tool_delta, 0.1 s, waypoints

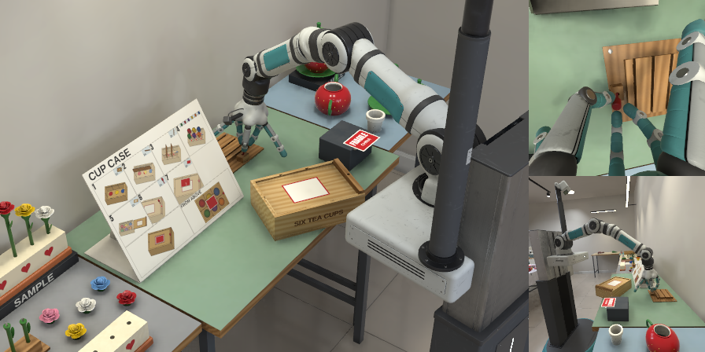R -64 1373 2037, -16 99 1, 10 0 100, 22, tips 0 -18 147, 112 -37 129, 11 15 147, -12 16 146, -112 -37 129. Base. Camera 1435, 0 59 81, 100 1 0

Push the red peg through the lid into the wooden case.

R500500501501500500478t500507500i500500500m495493499r504494500l501500501
